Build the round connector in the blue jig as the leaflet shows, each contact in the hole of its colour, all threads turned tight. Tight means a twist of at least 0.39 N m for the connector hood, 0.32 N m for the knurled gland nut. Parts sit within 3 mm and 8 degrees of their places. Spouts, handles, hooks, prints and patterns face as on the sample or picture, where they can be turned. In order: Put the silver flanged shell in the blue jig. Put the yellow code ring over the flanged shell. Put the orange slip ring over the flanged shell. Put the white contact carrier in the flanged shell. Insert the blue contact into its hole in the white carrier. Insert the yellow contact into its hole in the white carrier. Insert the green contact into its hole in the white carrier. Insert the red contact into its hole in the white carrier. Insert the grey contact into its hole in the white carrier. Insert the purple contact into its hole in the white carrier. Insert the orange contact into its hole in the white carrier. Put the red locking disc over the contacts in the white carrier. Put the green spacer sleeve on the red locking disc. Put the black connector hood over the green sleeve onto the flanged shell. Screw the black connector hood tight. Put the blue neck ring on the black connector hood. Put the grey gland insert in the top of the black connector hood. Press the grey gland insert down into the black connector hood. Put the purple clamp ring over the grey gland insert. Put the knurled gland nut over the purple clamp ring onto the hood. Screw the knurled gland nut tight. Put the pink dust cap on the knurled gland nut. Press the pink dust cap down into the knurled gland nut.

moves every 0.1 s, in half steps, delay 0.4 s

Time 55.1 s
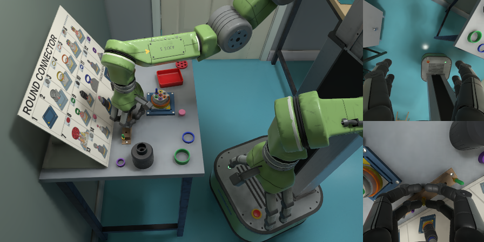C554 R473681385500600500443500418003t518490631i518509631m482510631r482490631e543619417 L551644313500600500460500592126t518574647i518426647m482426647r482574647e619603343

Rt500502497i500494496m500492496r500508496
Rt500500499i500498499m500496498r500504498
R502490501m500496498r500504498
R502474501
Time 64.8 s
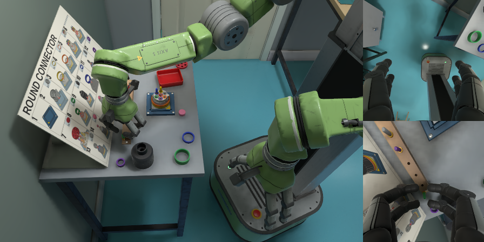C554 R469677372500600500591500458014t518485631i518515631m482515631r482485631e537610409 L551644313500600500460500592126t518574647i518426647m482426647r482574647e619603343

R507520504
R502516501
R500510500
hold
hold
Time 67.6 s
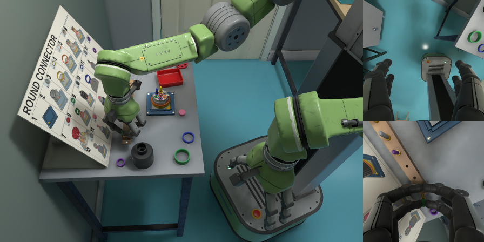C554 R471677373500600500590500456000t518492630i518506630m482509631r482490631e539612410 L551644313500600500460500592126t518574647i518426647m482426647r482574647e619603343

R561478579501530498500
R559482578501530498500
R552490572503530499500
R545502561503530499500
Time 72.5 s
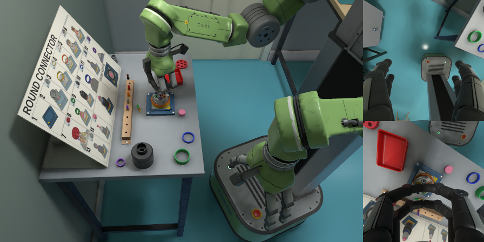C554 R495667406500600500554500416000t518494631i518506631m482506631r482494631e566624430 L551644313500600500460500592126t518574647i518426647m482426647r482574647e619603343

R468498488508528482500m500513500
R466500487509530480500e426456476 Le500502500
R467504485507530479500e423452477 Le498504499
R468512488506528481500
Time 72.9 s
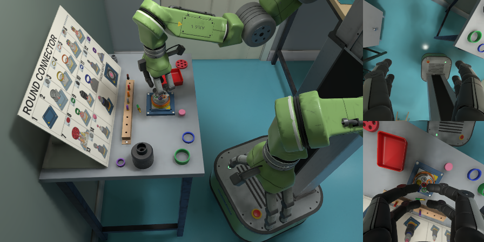C554 R493667405505600503548500412021t518481632i518517631m482517631r482483631e561622428 L551644313500600500460500592126t518574647i518426647m482426647r482574647e619603343

R473522491504522482500
R481528494502518488500
R490532497500512494500
R496532499
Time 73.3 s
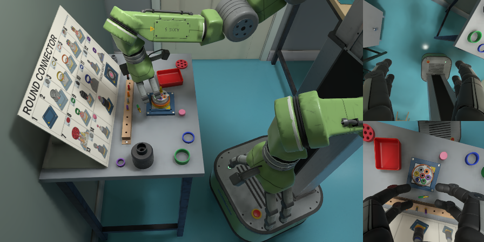C554 R486668402522597506528500404044t518470631i518530631m482530631r482470631e545613423 L551644313500600500460500592126t518574647i518426647m482426647r482574647e619603343

R500528500500502500500
R503524499
R502518501
R502514501
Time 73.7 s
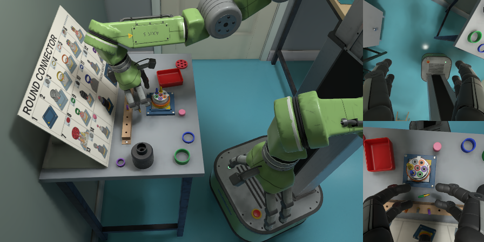C554 R482674401533594505514500401044t518470631i518530631m482530631r482470631e535610420 L551644313500600500460500592126t518574647i518426647m482426647r482574647e619603343

R502508501
R502506501
hold
hold
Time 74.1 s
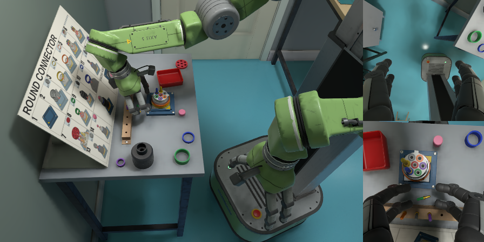C554 R481680400534594505513500401044t518470631i518530631m482530631r482470631e534610420 L551644313500600500460500592126t518574647i518426647m482426647r482574647e619603343

hold
hold
R502506501500506494500
R503514499502512488500
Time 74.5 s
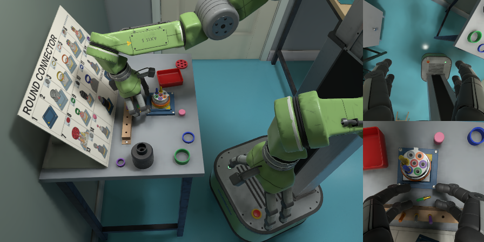C554 R481681400533594504513500401044t518470631i518530631m482530631r482470631e533611420 L551644313500600500460500592126t518574647i518426647m482426647r482574647e619603343

R503516499502512488500
R502516501500508494500
R502516501
R504514501
Re498506499
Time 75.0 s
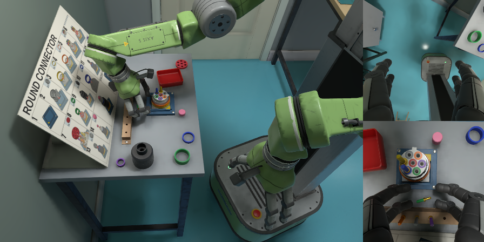C554 R481683400538593503509500400044t518470631i518530631m482530631r482470631e530608420 L552644313500600500460500592126t518574647i518426647m482426647r482574647e619603343

hold
hold
hold
Rt500504500i500497500m500497501r500502501
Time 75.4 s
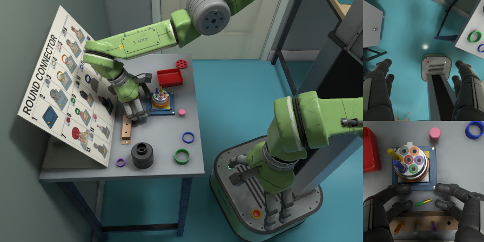C554 R481687400541591502505500400044t518470631i518530631m482530631r482470630e527606419 L551644313500600500460500592126t518574647i518426647m482426647r482574647e619603343

Rt500507500i500495500m500495501r500505501
Rm500495500r500505500
Ri500495500m500495500r500505500
Ri500495500m500495500r500505500
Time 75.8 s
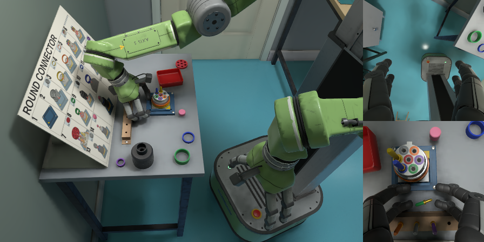C554 R481687400540591502505500400044t518470631i518530631m482530630r482470630e527607419 L551644313500600500460500592126t518574647i518426647m482426647r482574647e619603343

Rt500501500i500495500m500495500r500505500
Rt500502499i500495499m500495500r500505500
Rt500503499i500495499m500495500r500505500
Rt500503500i500495500m500495501r500505501
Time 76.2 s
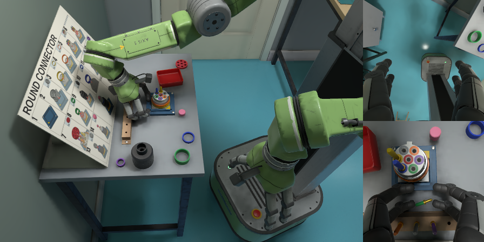C554 R481687400540591502505500400032t518477631i518524631m482525630r482475630e528607419 L551644313500600500460500592126t518574647i518426647m482426647r482574647e619603343

Rt500503500i500495500m500496500r500504500
Rt500503500i500496500m500495500r500505500
Rt500504500i500495500m500495500r500505500
Rt500504500i500495500m500495500r500505500
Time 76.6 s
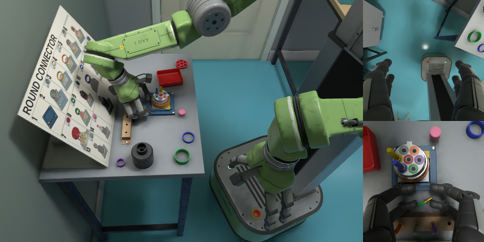C554 R482687400540591502506500400024t518479630i518519630m482519630r482481630e528607419 L551644313500600500460500592126t518574647i518426647m482426647r482574647e619603343

Rt500504500i500495500m500496500r500504500
Rt500504500i500495500m500495500r500505500
Rt500504500i500495500m500495500
Rt500504500i500495500m500501500r500499500
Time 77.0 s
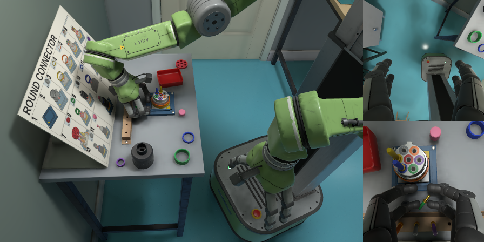C554 R482687400540591502506500400014t518483630i518513630m482513630r482487630e528607419 L551644313500600500460500592126t518574647i518426647m482426647r482574647e619603343

Rt500505500i500496500
Rt500505500i500497500
Rt500505500
Rt500505500
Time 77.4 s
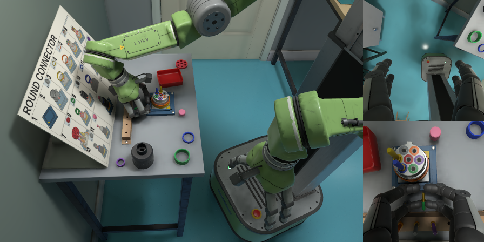C554 R481687400540591502506500400004t518488631i518508630m482510631r482490631e528607419 L551644313500600500460500592126t518574647i518426647m482426647r482574647e619603343

Rt500501498i500496498m500497499r500503499
Rt500502498i500494497m500495498r500505498
hold
Rt500502499i500496498m500497499r500503499
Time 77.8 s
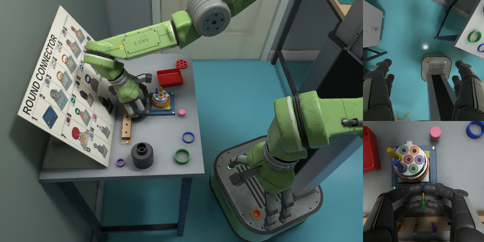C554 R481687400540591502506500400000t518493631i518506631m482511630r482488630e527607419 L551644313500600500460500592126t518574647i518426647m482426647r482574647e619603343

Ri500496498
Ri500495498m500496499r500504499
Rt500503498i500495497
Rm500496498r500504498
R502500501
Rt500502499i500496498m500497499r500503499
hold
R502498501t500501499i500497498
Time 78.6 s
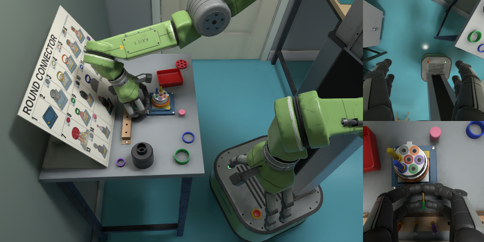C554 R481687400540591502506500400000t518492631i518504631m482510630r482490630e527607419 L551644313500600500460500592126t518574647i518426647m482426647r482574647e619603343

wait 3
R502496501i500498498
R502492501
R502490501m500497498r500503498
R502488501
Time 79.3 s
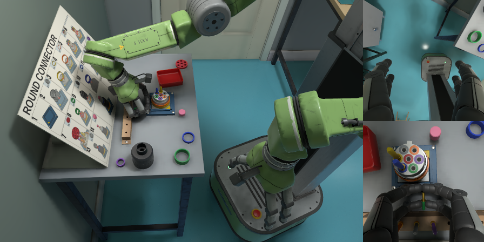C554 R481687400540591502506500400000t518492631i518504631m482510631r482490631e527607419 L551644313500600500460500592126t518574647i518426647m482426647r482574647e619603343

R502484501
R502482501
R504480501t500501499
R503476499
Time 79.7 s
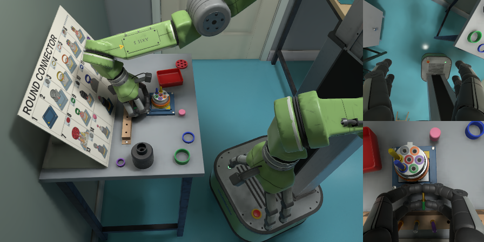C554 R481686400540591502506500400000t518492631i518505630m482510631r482490631e528607419 L551644313500600500460500592126t518574647i518426647m482426647r482574647e619603343

R504476501
R502476501
R502476501
R502476501
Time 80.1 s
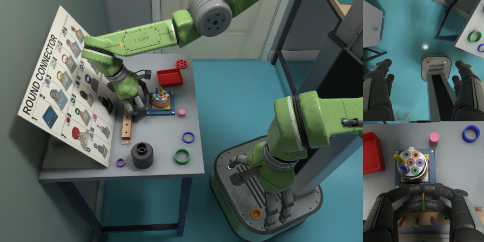C554 R481682400540592502506500400000t518492631i518505630m482510631r482490630e528608420 L551644313500600500460500592126t518574647i518426647m482426647r482574647e619603343

R502478501
R504484501
R504490501
R502494501
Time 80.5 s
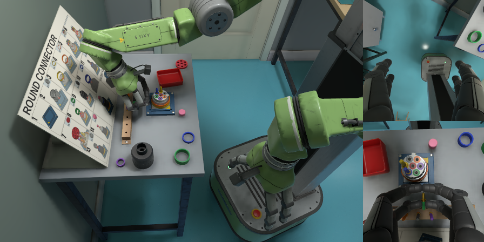C554 R481678400540592502506500400000t518492630i518505630m482510631r482490630e529608420 L551644313500600500460500592126t518574647i518426647m482426647r482574647e619603343

hold
hold
hold
R506496489
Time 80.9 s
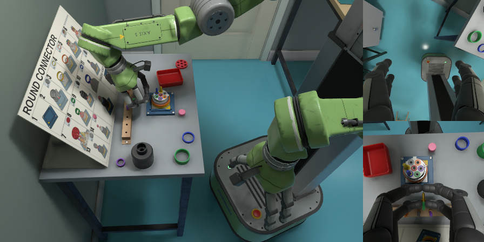C554 R481674400540591502505500400000t518492630i518505630m482510631r482490630e530607420 L551644313500600500460500592126t518574647i518426647m482426647r482574647e619603343

R508498475
R513502460
R515506446
R519514443
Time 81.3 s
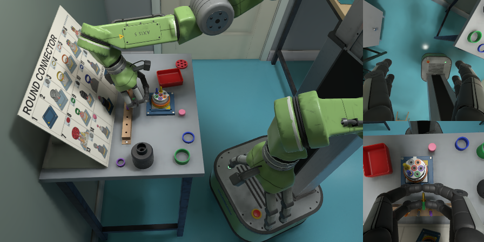C554 R481674400541591502506500400000t518492630i518505630m482510631r482490630e530607420 L551644313500600500460500592126t518574647i518426647m482426647r482574647e619603343

R518522445
R514528458
R509528471
R506526483
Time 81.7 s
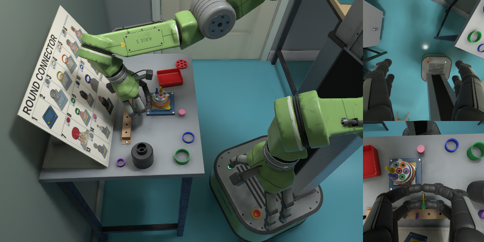C554 R484675390540591502506500400000t518492630i518505630m482510631r482490630e530607416 L551644313500600500460500592126t518574647i518426647m482426647r482574647e619603343

R505524491
R503520499
R502516501500500500500
R501510503
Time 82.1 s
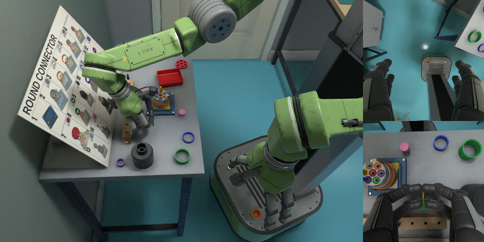C554 R486682382541591503506500400000t518492630i518505630m482510631r482490630e529606411 L551644313500600500460500592126t518574647i518426647m482426647r482574647e619603343

R501506503
R504504501
hold
hold
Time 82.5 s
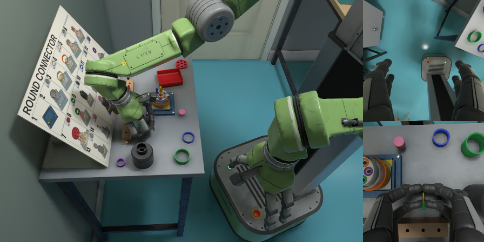C554 R486686381541591503506500400000t518492630i518505630m482510631r482490630e528604410 L551644313500600500460500592126t518574647i518426647m482426647r482574647e619603343

hold
R501500503
hold
hold
Rr500503499
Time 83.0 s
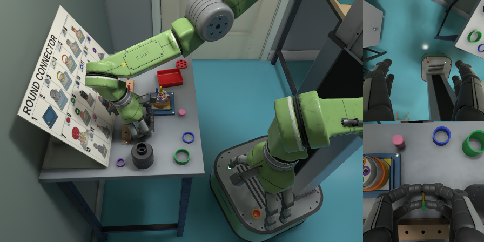C554 R486687381541591502506500400000t518492630i518505630m482510630r482490630e527604409 L551644313500600500460500592126t518574647i518426647m482426647r482574647e619603343

Rt500499499i500501499m500499499r500501499
Rt500495500i500508500m500503500r500498500
Rt500492501i500512501m500505501r500495501
Rt500493501m500506501
Rt500496500m500506501r500494501
Rt500499500i500502500m500505501r500495501
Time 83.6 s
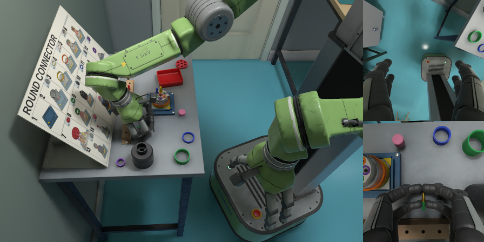C554 R486687381541591502506500400000t518491630i518505630m482510630r482490630e527604409 L551644313500600500460500592126t518574647i518426647m482426647r482574647e619603343

Rr500495501
Rt500501500i500499500
Rm500503502
R504500501m500502502r500498502
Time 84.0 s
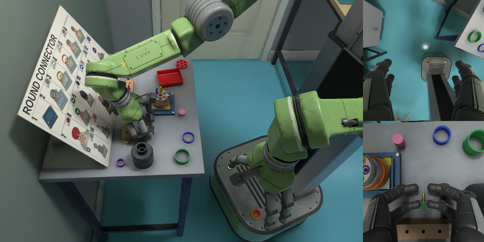C554 R486687381541591502506500400016t518484631i518516631m482514630r482486630e527604409 L551644313500600500460500592126t518574647i518426647m482426647r482574647e619603343

hold
Rr500499502
hold
R502498501
R499496502
R493498502r500500501
R491498501
R496500501m500500501
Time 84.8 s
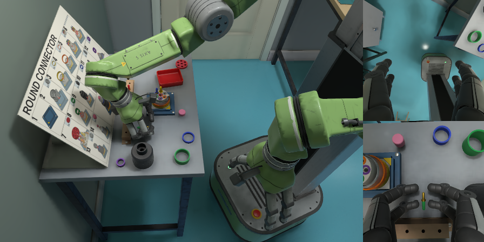C554 R486687381540591502506500400015t518484631i518515631m482516630r482483630e527604409 L551644313500600500460500592126t518574647i518426647m482426647r482574647e619603343

R497502501
Rr500501500
Rm500500501
hold
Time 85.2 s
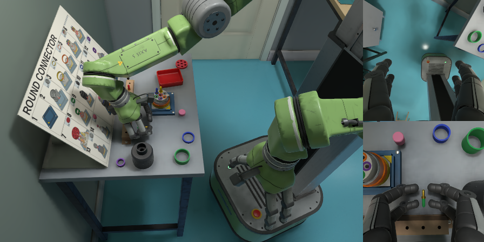C554 R484687381541591502506500400015t518484631i518515631m482517631r482483631e524600409 L551644313500600500460500592126t518574647i518426647m482426647r482574647e619603343

hold
Rt500505500i500495500m500495500r500506500
Rm500494500
Ri500495500
Rt500503500i500495500m500495500r500505500
Rt500503500i500495500m500495500r500505500
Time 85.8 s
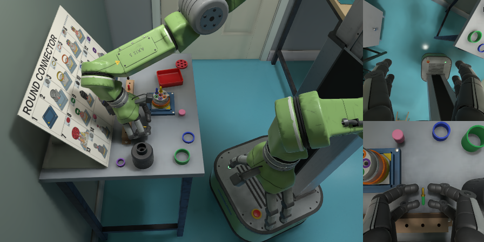C554 R483687381540591502506500400015t518484631i518515631m482516631r482484631e522598408 L552644313500600500460500592126t518574647i518426647m482426647r482574647e619603343

Rt500503500i500495500m500495500r500505500
Rt500504500i500496500m500501500r500499500
Rt500504500m500501500
Rt500500499i500498498m500497498r500503498
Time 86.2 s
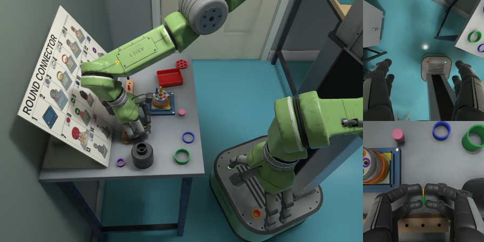C554 R483687381540591502506500400005t518489631i518510631m482510630r482490630e522598408 L551644313500600500460500592126t518574647i518426647m482426647r482574647e619603343

Rt500500498i500496497m500495498r500505498
Rt500501498m500495499
Ri500496498
hold
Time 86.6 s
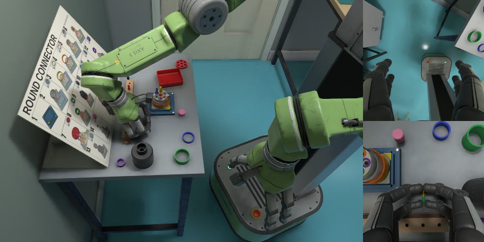C554 R483687381540591502506500400000t518493631i518506632m482509630r482491630e522598408 L551644313500600500460500592126t518574647i518426647m482426647r482574647e619603343

hold
R506496502r500505498
R506492502
R506488502
R506486502
R504484501
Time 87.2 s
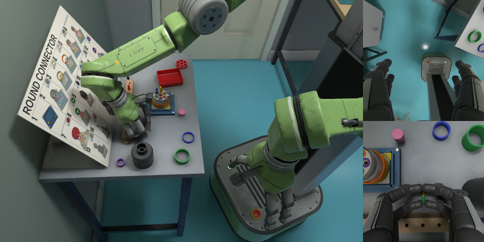C554 R483687381541591502506500400000t518492630i518505630m482509631r482491631e522598408 L551644313500600500460500592126t518574647i518426647m482426647r482574647e619603343

R502480501
R504478501
R504476501
R503476503
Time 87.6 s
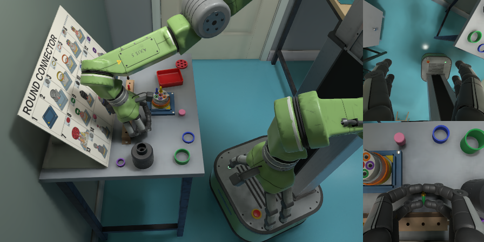C554 R483685381541591502506500400000t518492630i518505630m482509631r482491631e525601409 L551644313500600500460500592126t518574647i518426647m482426647r482574647e619603343

R503476503t500501499i500498498
R504478501
R504482501
R502486501
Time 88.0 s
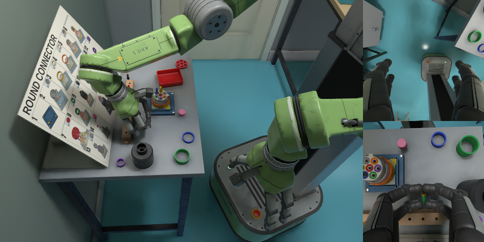C554 R484680381541591502506500400000t518492630i518505630m482509631r482491631e526603410 L551644313500600500460500592126t518574647i518426647m482426647r482574647e619603343

R502490501
hold
R501496503
hold
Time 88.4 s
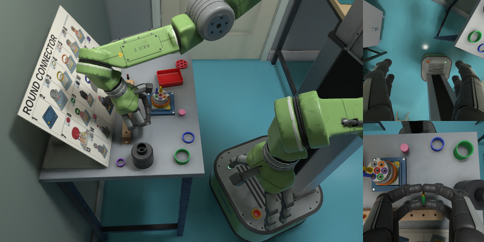C554 R484676381541591502506500400000t518492630i518505630m482509631r482491631e528604410 L551644313500600500460500592126t518574647i518426647m482426647r482574647e619603343

hold
R504498501
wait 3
R502480501
R502464501
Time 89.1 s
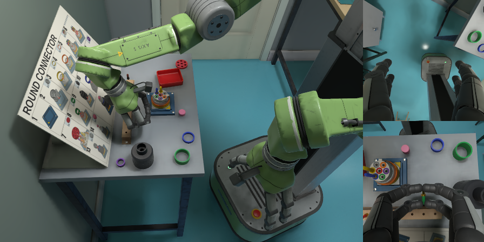C554 R484675381541591502506500400000t518492630i518505630m482509631r482491631e528603410 L551644313500600500460500592126t518574647i518426647m482426647r482574647e619603343

R502460501
R504464501
R504478501
hold
hold
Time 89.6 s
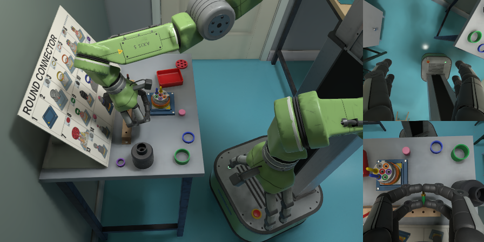C554 R483672381541591502506500400000t518492630i518505630m482509631r482491631e528604411 L551644313500600500460500592126t518574647i518426647m482426647r482574647e619603343

hold
R496500492483474507500
R488500484466448514500
R486500479462438519500
